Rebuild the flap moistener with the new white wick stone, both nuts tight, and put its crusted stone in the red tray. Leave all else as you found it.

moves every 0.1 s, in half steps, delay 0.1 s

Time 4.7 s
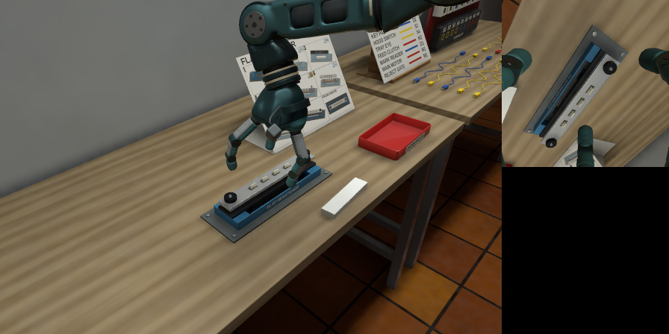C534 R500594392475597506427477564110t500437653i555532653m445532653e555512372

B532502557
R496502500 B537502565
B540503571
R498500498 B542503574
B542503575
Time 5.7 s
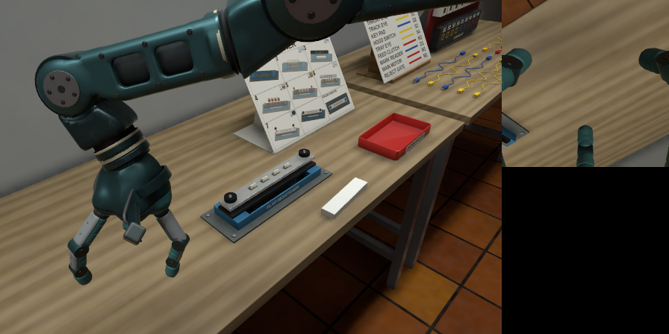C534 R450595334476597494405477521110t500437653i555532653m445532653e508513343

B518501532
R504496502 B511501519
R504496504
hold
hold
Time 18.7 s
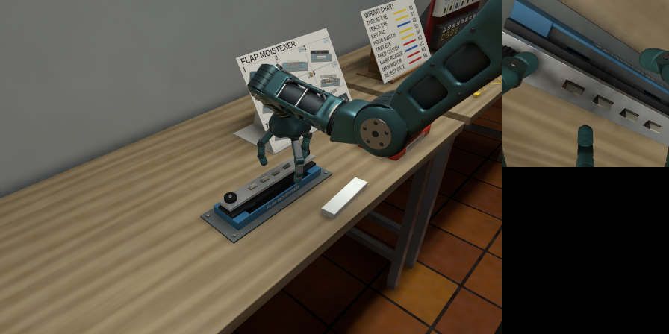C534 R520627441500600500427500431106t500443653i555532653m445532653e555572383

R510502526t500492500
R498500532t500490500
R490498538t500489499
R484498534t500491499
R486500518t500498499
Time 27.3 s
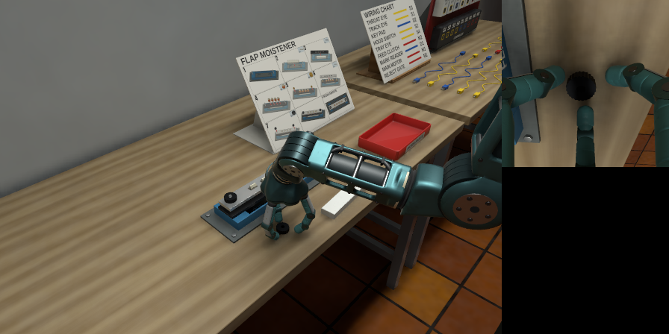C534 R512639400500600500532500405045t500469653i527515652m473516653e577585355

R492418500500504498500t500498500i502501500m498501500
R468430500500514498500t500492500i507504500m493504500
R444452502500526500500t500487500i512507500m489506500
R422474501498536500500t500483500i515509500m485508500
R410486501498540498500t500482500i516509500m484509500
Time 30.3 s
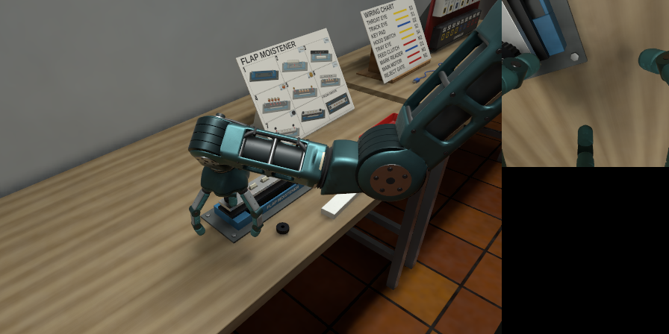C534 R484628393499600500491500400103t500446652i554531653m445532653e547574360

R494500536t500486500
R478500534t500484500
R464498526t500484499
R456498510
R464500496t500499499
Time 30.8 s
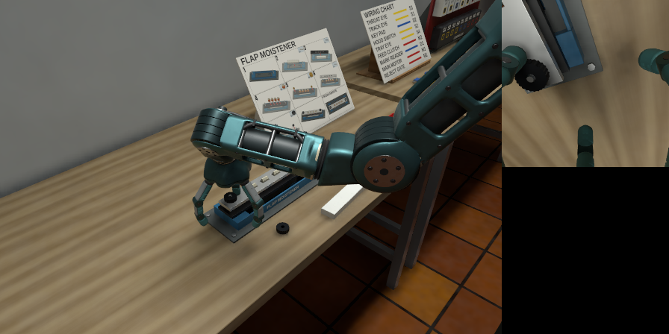C534 R482628400500600500489500401114t500429652i554531653m445532653e542571363

R476498484t500505501
R486498476t500507501
R498498476t500507501
R508500476t500509501
R520502476t500510501
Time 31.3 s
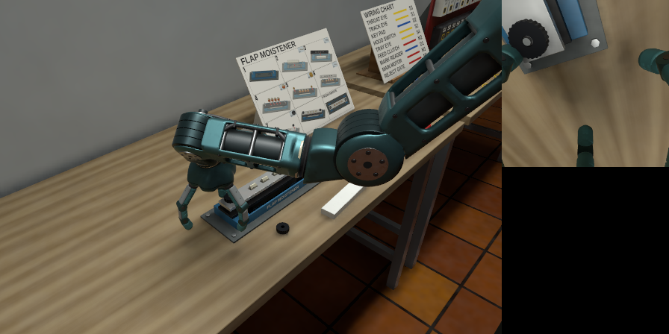C534 R476628396499600501491501400114t500429652i554531653m445532653e539569362

R534502480t500510501
R544502490t500507500
R548502504
R534498518t500497500
R520500526t500495500
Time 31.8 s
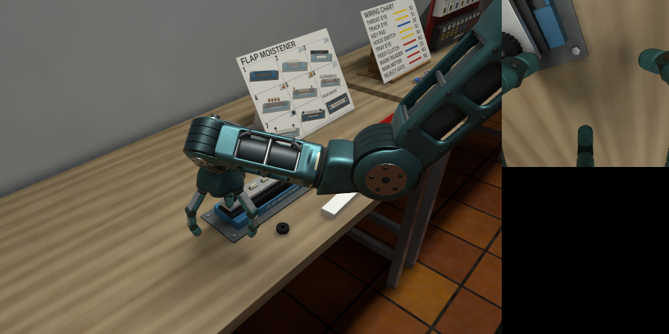C534 R483628393499600501491501400104t500445652i554531653m445532653e547574360

R504502532t500491500
R492502532t500488500
R476502528t500485500
R466500526t500483500
R464498520t500485499
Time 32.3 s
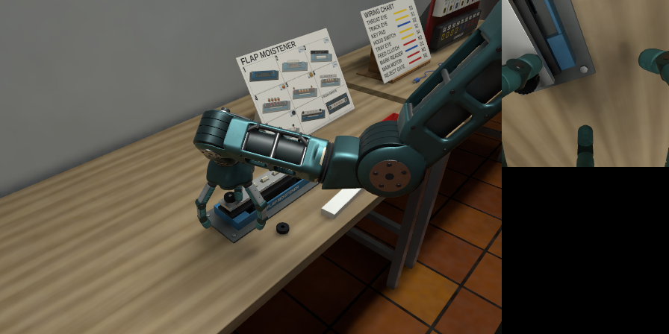C534 R485628398501600501488501401108t500439653i554531653m445532653e544572363

R476500506t500495499
Rt500500499
Rt500505501
Rt500507501
Rt500508501
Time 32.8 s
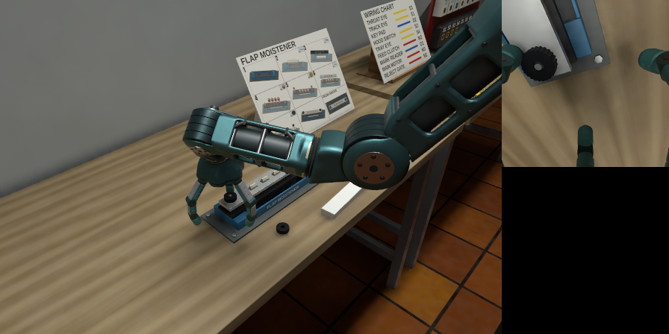C534 R481628400500600501490500400114t500430652i554531653m445532653e543572363

R494502500t500509501
R480502494t500509501
R474500484t500509501
R478500476
R488500472t500510500
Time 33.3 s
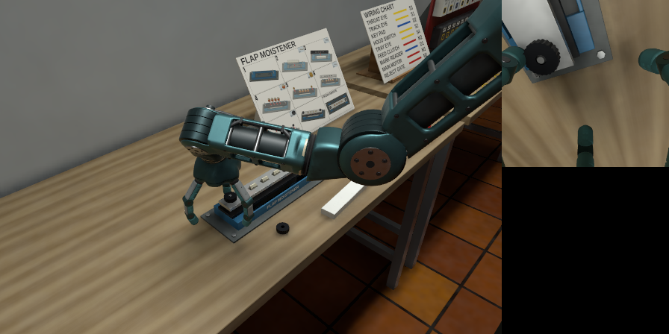C534 R478628399500600501490501400112t500433652i554531653m445532653e539569363

R502500470
R516500472t500509500
R526500478
R536500488t500502500
R536500500t500498500
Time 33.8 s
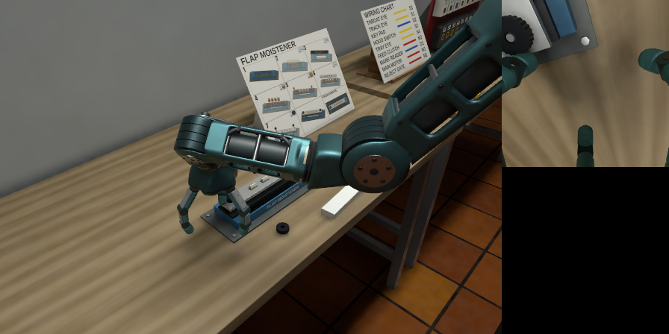C534 R478628393499600501492501400105t500444652i554531653m445532653e542571360

R530500512t500496500
R520500520t500494500
R510500526t500491500
R498500532t500488500
R484500532t500485500
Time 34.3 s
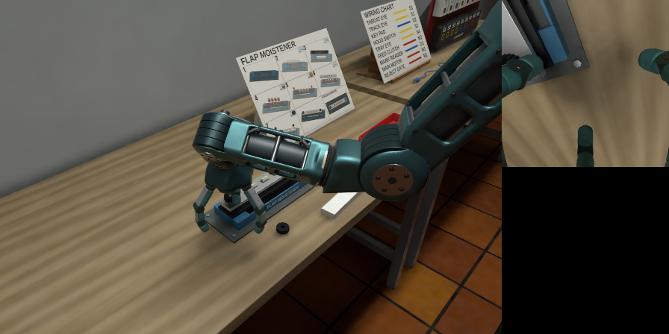C534 R486628395500600500490500400102t500447652i554531653m445532653e547574361

R470500528t500484500
R456498518t500487499
R456500500
R468500486t500499500
R480498478t500505501
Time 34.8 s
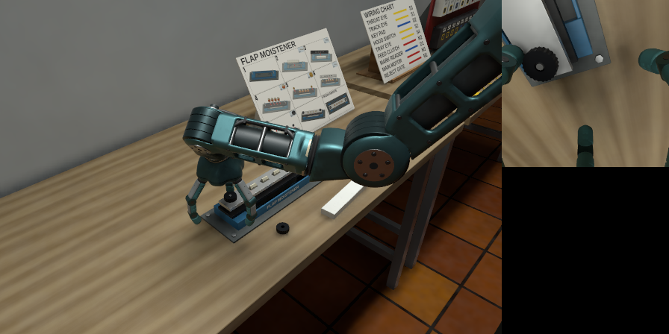C534 R479628400500600500490500401114t500430652i554531653m445532653e541570363

R494496476t500507501
R504498476t500509501
R514502476t500510500
R526502478t500511500
R538502484t500509500
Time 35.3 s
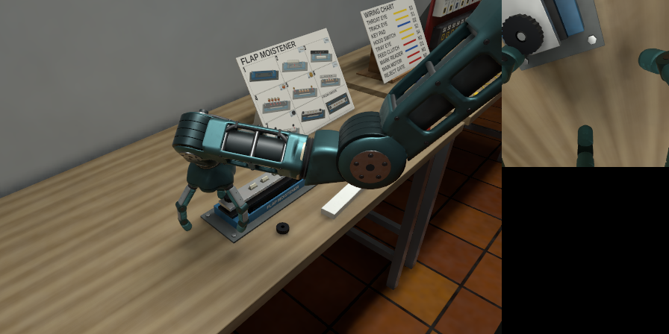C534 R476628395499600501492500400112t500432652i554531653m445532653e540570361

R548502496t500505500
R544502510t500499500
R528500524t500496500
R510502530t500493500
R496502530t500490500
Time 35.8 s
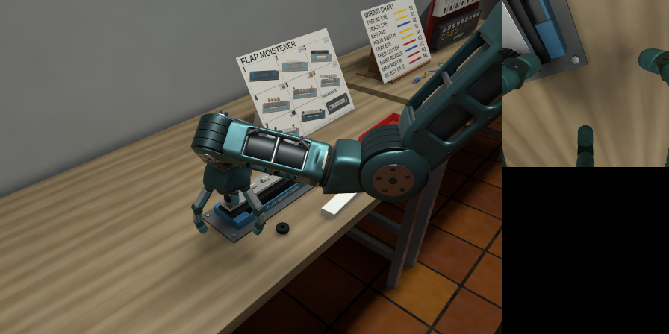C534 R485628394499600500491500400103t500446652i554531653m445532653e547574360

R482500528t500486500
R470500528t500483500
R458498524t500482500
R446498514t500485499
R456502492t500497500
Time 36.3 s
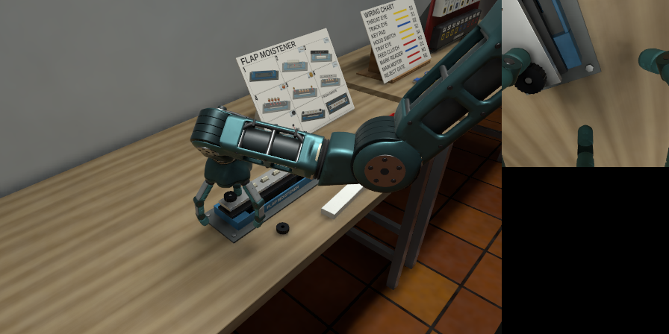C534 R482627400500600500489500401114t500430652i554531653m445532653e541570363

R476500478t500503500
R494496472t500507501
R506496474t500508501
R516500478t500508501
R528502482t500509501
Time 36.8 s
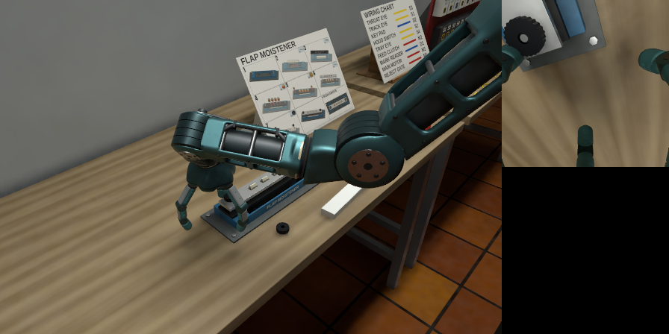C534 R476628395499600501491500400113t500432652i554531653m445532653e540570361

R538502488t500506500
R548502496
R546504510
R530500524t500495500
R514502530t500492500
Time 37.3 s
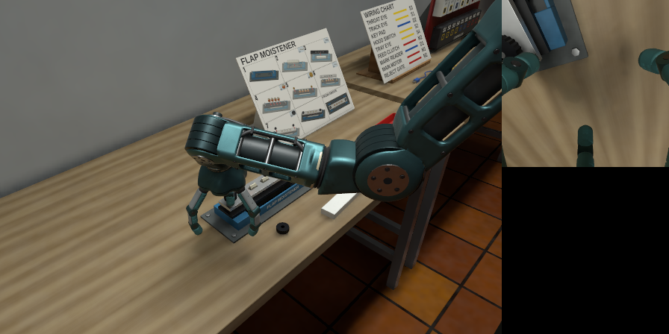C534 R484628393499600501492501400104t500446653i554531653m445532653e547574360

R498502534t500489499
R484502532t500486499
R470500530t500483499
R464498522t500483499
R470498510t500492499
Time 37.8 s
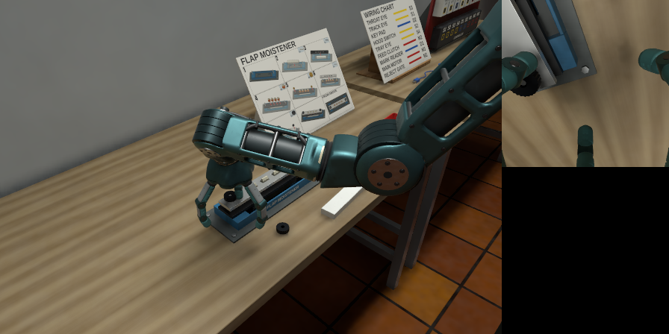C534 R484628399500600501488501401113t500432652i554531653m445532653e543572363

Rt500499500
R500500498500498500500t500505501
Rt500507501
Rt500508501
R494500498t500508501
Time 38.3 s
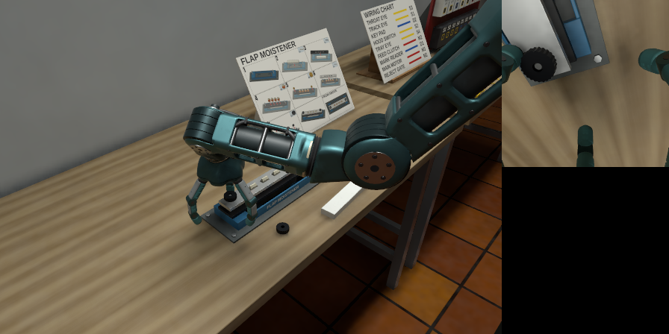C534 R481628400500600500490500400114t500431652i554531653m445532653e543571363

R480500494t500508501
R474498486t500509501
R478498478t500509501
R488500472t500509501
R502500470t500510501
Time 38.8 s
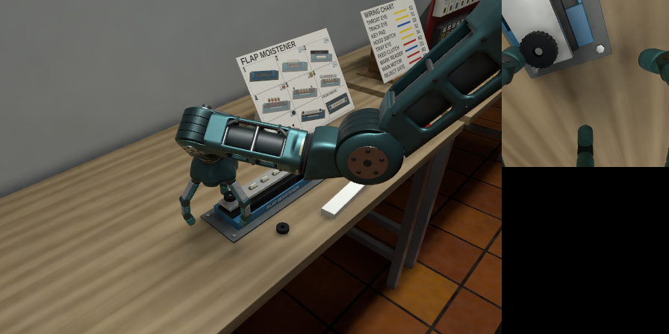C534 R477627399500600500490500400112t500433652i554531653m445532653e539569363

R516500472t500508500
R528500478
R536502488
R536500500t500498500
R528500512t500496500
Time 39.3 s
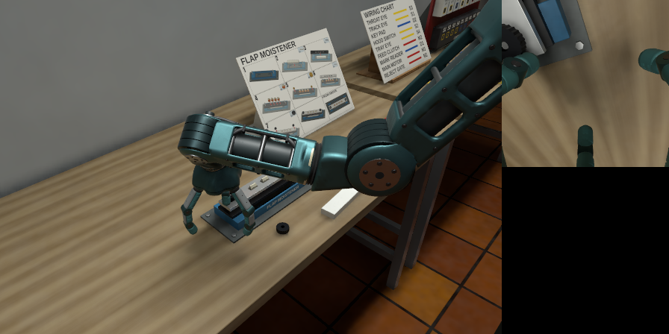C534 R480628392500600500491500400105t500444653i554531653m445532653e543573360

R520502522t500494500
R508500526t500492500
R496500530t500490500
R482500528t500489499
R468498522t500491499
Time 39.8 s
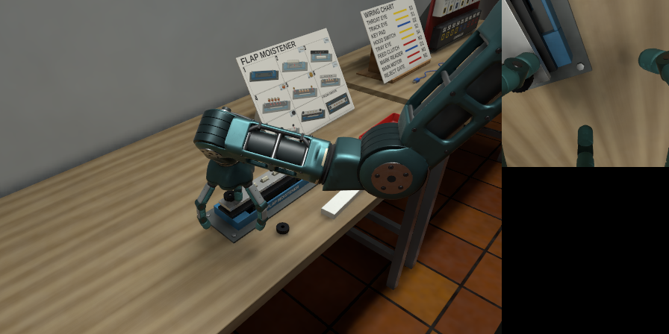C534 R486628397500600500489500401106t500442653i554531653m445532653e547574361

R470500520t500497499
R486500526t500501500
R500498536t500503501
R506496542t500504501
R508496544t500509501i495497500m504498500
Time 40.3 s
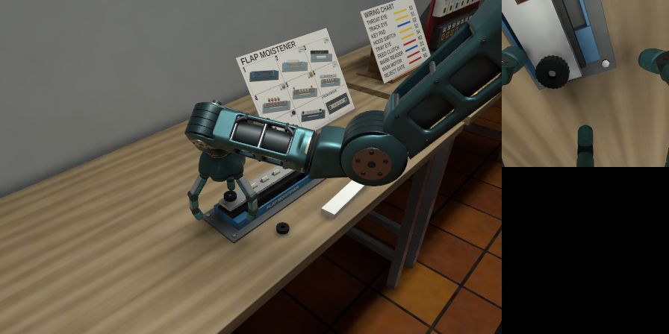C534 R481627405500600500490500400112t500434652i554531653m445532653e542570366

R506498538t500513500i491495500m509495500
R502500524i490494500m509495500
Rt500507500i490494500m509495500
Rt500504500i490494500m510494500
Rt500504500i490494500m510494500
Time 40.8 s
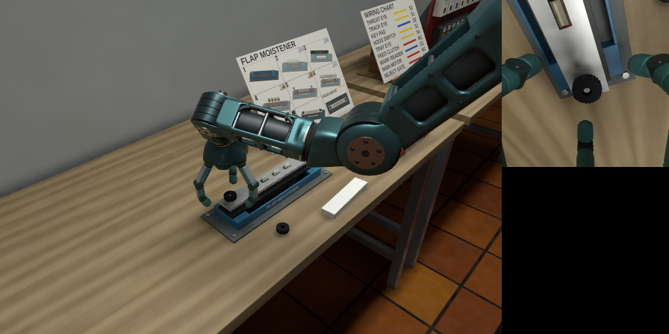C534 R482627412500600500490500400089t500447652i545526653m454527653e542570369

Rt500506500i490494500m510494500
Rt500510500i489494500m511494500
Rt500512500i489494500m511494500
Rt500512500i489494500m511493500
Rt500512500i489494500m511493500
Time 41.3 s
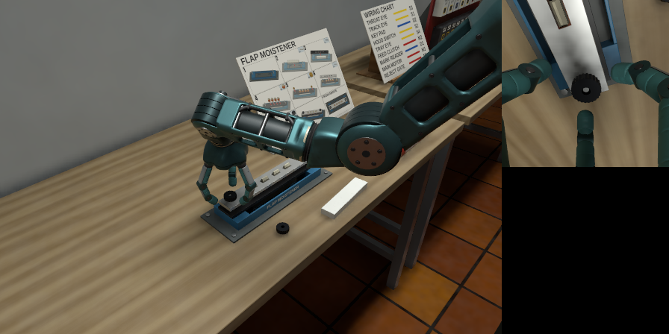C534 R482627412500600500490500400054t500460653i528516653m470517653e542570369

Rt500512500i489494500m512493500
Rt500512500i493496500m510494500
Rt500512500i495497500m506497500
Rt500501499i497498498m503498498
Rt500501498i492496496m507496496
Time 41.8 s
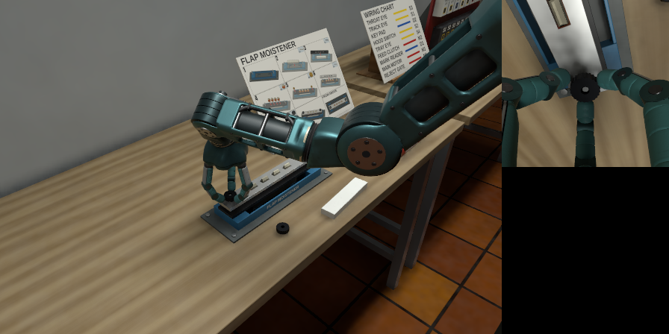C534 R482627412500600500490500400027t500476653i519511653m482510654e542570369

Rt500504496i488493493m512493493
Rt500507496i485492492m514492492
hold
Rt500505498
hold
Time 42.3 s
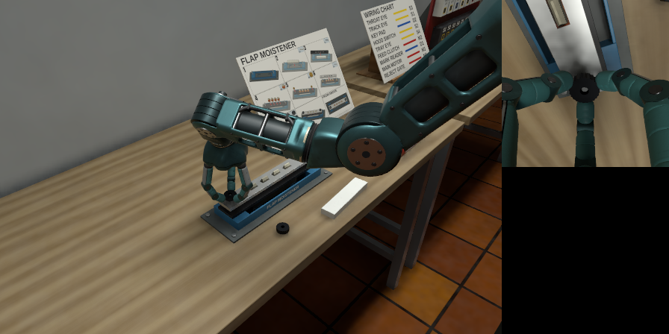C534 R482627412500600500490500400024t500478650i517510652m483510652e542570369

hold
R500482502
R498468498
R494474480
R488486454
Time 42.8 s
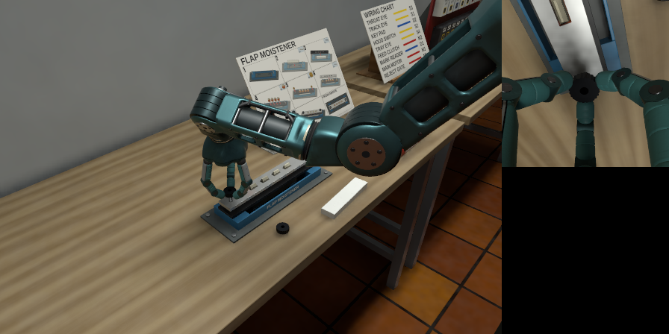C534 R482624412500600500490500400024t500478650i517510652m483510652e542570369

R483498426500498500500
R477504406
R477512400500498498500
R477518402
R477526404498498500500
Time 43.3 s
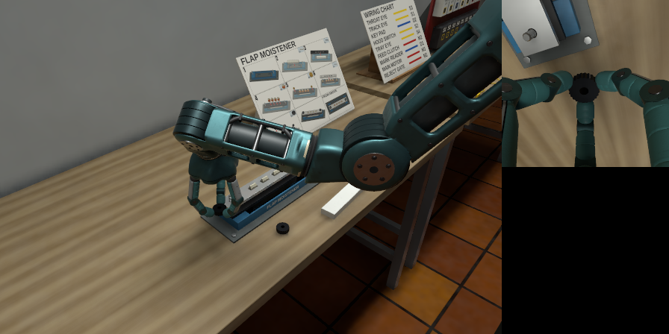C534 R477624389500600501492501400024t500478650i517510652m484510652e540570358

R477532408
R477538410498498500500
R479540414500498500500
R484542434500498500500
R488544458
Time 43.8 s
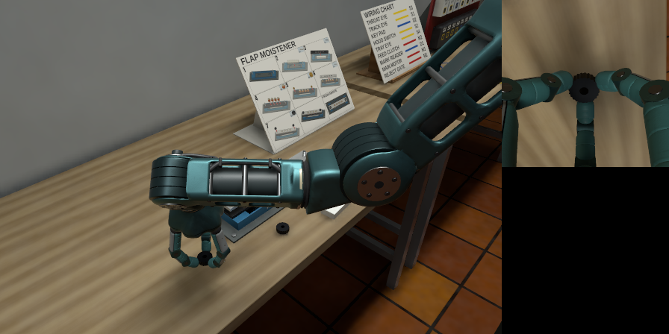C534 R471632367500600500493500400024t500478650i517510652m484510652e536568349

R494544480
R498542494t500504498i490494495m510495495
R502526500t500501500i496498499m503498499
Rt500499500i501500500m499500500
R500500500t500499500i501501500
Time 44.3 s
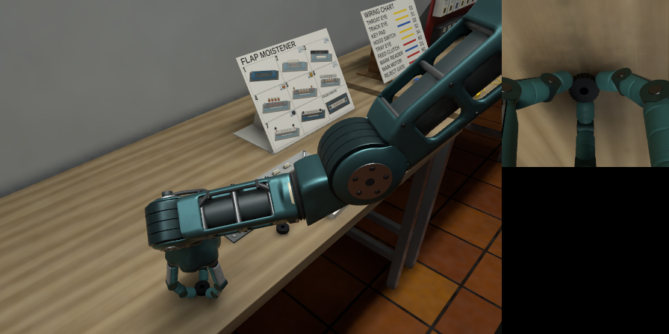C534 R470643361500600500494500400025t500477651i518510652m483510652e532565347

Rt500498500i502501500m499501500
Rt500497500m498501500
Rt500494501i506504500m493504500
Rt500494501i507504500m492505500
Rt500496501
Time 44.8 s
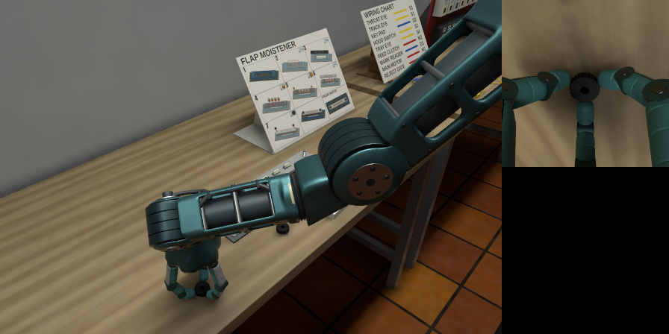C534 R470643361500600500494500400035t500472651i522513652m478512652e531564347

Rt500498501i504502500
hold
hold
R500468500
R500434502
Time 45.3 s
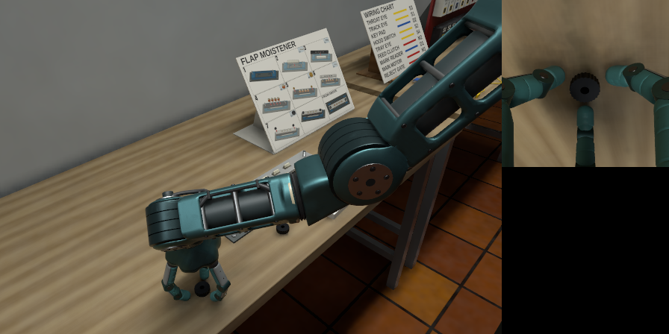C534 R470642361500600500494500400045t500469652i527516652m473515652e532565347

R504416508
R510416518t500497500i503501500m497502500
R522438542500504498500t500491500i507504500m492504500
R532466568498506498500t500487500i511507500m488507500
R539490588498508498500t500489500
